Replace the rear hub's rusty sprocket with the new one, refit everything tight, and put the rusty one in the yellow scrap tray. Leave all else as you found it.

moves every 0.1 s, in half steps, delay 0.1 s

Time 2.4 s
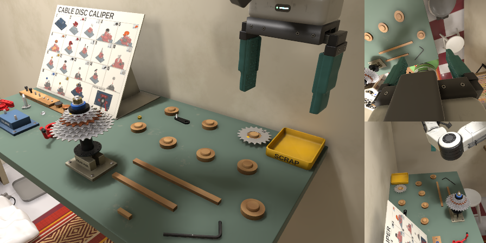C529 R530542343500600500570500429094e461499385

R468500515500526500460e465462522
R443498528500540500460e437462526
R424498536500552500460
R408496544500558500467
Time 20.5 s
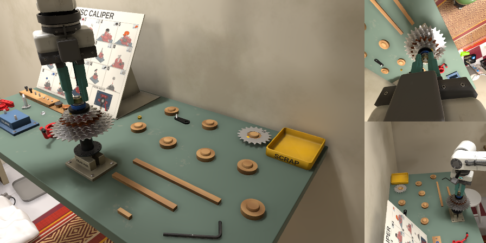C529 R445559381500600500412500453016e368480362

R497502501500380500500
R497502501500380500500
R497502501499378502500
R496502500499378502500
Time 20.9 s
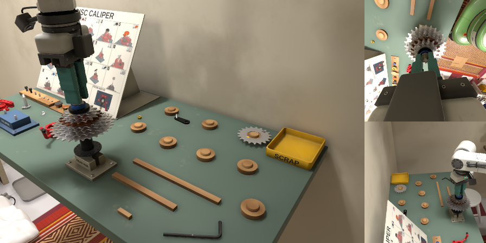C529 R445559381501600500478500402016e367489359

R496502500500378500500
R496502500500380500500
R496502498499380502500e505542483
R496502498499378502500
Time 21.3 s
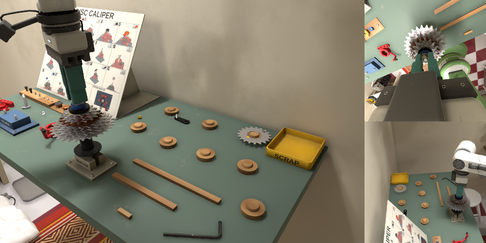C529 R445559381501600500568500427016e367499354

R496502498499378502500
R496502498500378500500
R498502499500380500500
R498502499500380500500e520552478
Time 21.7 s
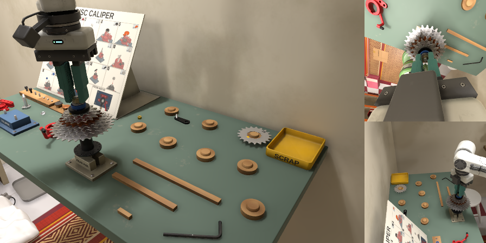C529 R445559382500600501600500505016e369510350

R498502499500378500500
R498502499500380500500
R498502499500384500500e530556474
R498502499500390500510e526542480
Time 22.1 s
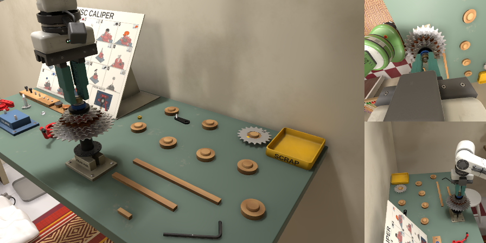C529 R445559381500600500561500579016e374522345

R498502499500420500509e509516493
R498502499500462500500e494492504
R500502500500518500500e477460519
R500502500500568500500
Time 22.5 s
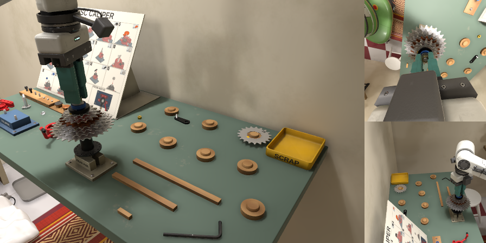C529 R445559381500600500521500598019e377527342

R500502500500598500500e469440528
R501502498498612499500
R500502500498618499500
R500502500500620500500e480438526
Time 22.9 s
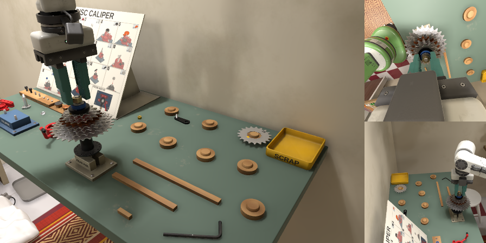C529 R445559381500600500572500569025e371515348

R500502500500620500500
R500502500500622500500
R501502498500622500500
R501502498500620500500
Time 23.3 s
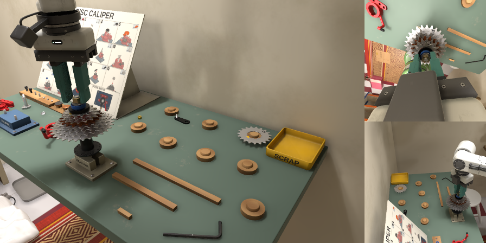C529 R445559382500600500598500479025e368503353

R500502500500618500500
R500502500500616500500e496462514
R500500500499616502500
R500500500499618502500
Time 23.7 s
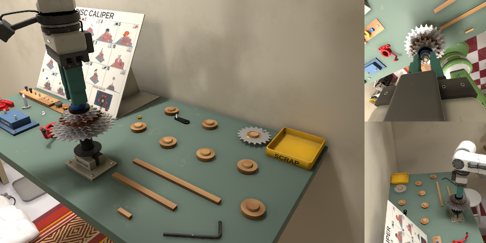C529 R445559381500600501549500413025e367495356

R500502500500620500500
R500502500498622499500
R501502498500622500500
R500502500500620500500
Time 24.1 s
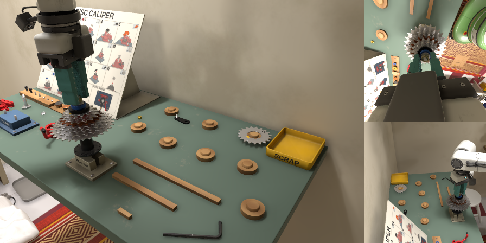C529 R445559382500600500466500406025e367486360

R498502499500620500500
R500502500500620500500
R501502498500620500500e508454516
R500500500500620500500
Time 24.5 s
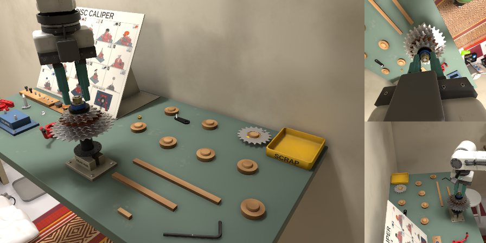C529 R445559381500600500406500465025e368479363

R500500500500622500500
R500502500500622500500
R498504499499604502475
R500502500500564500500e502492501
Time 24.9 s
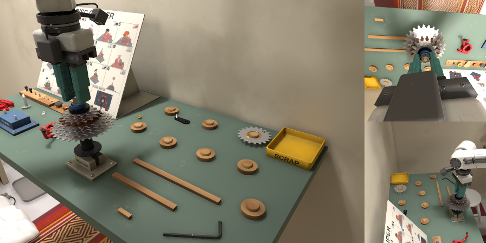C529 R445559381500600501412499548025e370471366

R500502500498528499500
R500502500
Re496502498
hold
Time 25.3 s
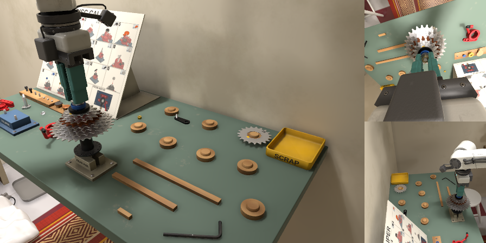C529 R445559381500600500424500565016e370470366

hold
hold
hold
R497502501502452501500
R497502501502404501500
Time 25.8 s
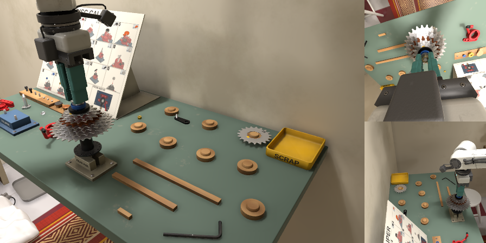C529 R445559381500600500422500563016e370471366

R497502501500380500500
R497502501500378500500
R497502501500376500500
R497502501500376500500
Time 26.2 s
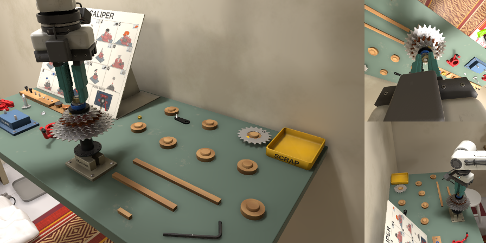C529 R445559381500600500401500485016e368477363

R497502501500376500500
R497502501501378503500
R497502501499378502500
R497502501500378500500
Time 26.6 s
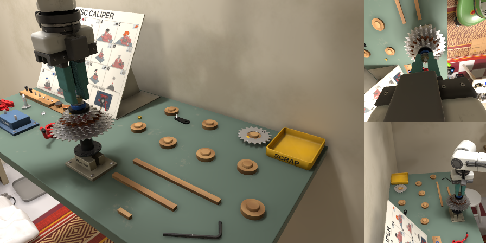C529 R445559381500600500448500415016e367485360

R497502501500378500500
R497502501500378500500e502536484
R497502501500378500500
R497502501500378500500
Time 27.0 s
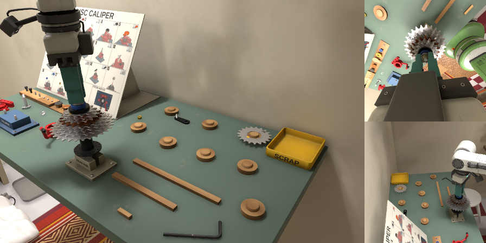C529 R445559381500600500520500402016e367494357

R498502499500378500500
R498502499500378500500
R498502499500378500500
R498502499500378500500
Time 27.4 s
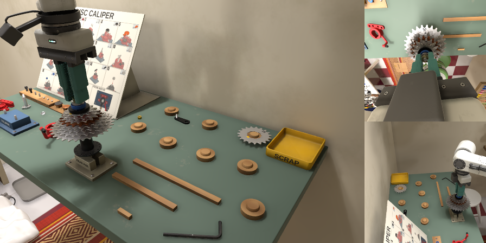C529 R445559381500600500588500452016e368505352

R498502499500378500500e516552476
R498502499500380500500
R498502499500380500500
R498502499500380500500e528558475
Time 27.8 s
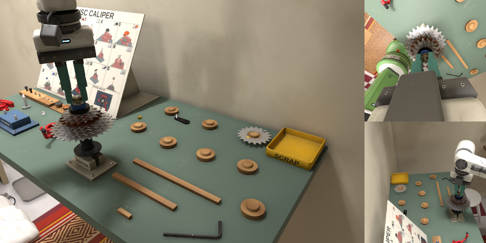C529 R445559381500600500589500546016e372516347

R498502499500382500500
R498502499500390500510e516528487
R498502499500422500509e500500500
R498502499500462500500e489484506
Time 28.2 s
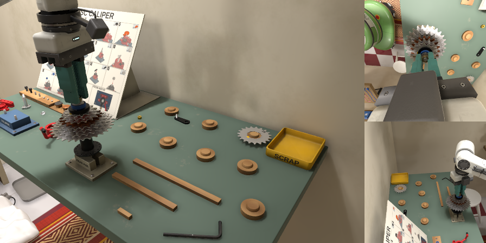C529 R445559381500600500528500596016e377527342

R498502499500518500500e475460518
R498502499500568500500
R500502500500598500500e471440527
R502502501500612500500
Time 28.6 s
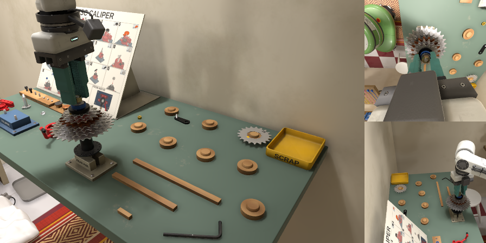C529 R445559381499600500549500587025e373520345

R500502500500618500500
R500502500498620499500e480440526
R500502500498620499500
R500502500500620500500
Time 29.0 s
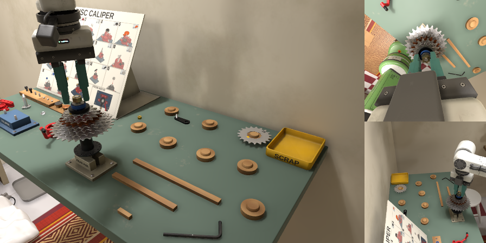C529 R445559381499600500598500522025e369508351

R501502498500620500500
R501500498500620500500e494442524
R500502500500620500500e495454517
R500502500500618500500
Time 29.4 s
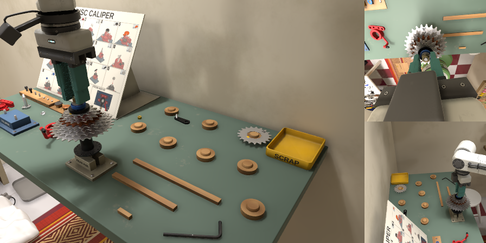C529 R445559381500600500586501449025e367497355

R500502500500616500500
R500500500500618500500
R500500500500620500500
R500502500499620502500
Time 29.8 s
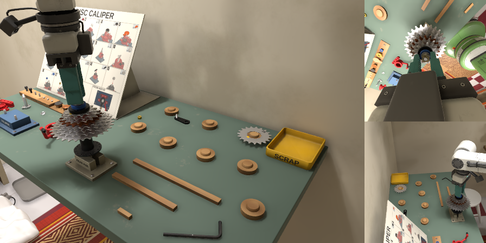C529 R445559381500600501508501400025e367489358

R500502500499620502500
R500502500500620500500
R500502500500620500500
R501502498500622500500
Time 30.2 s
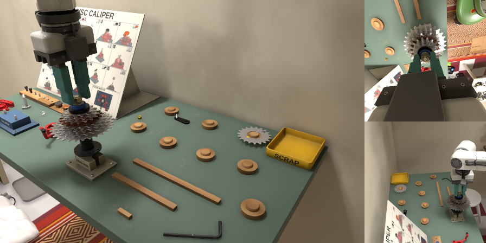C529 R445559382500600501430500429025e367481362

R501502498498622499500
R500502500498620499500
R500502500500620500500e512462514
R500502500500618500500
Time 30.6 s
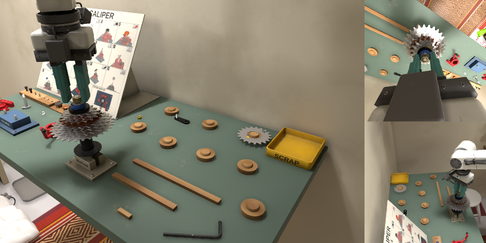C529 R445559381500600500400500507025e369474364

R498500499500604500475e505480504
R500500500500566500500
R500502500500530500500
R500502500
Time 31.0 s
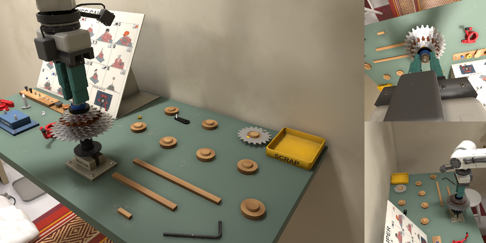C529 R445559381500600500423500563019e370470366

hold
hold
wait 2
R498502499500450500500
R498502499500400500500
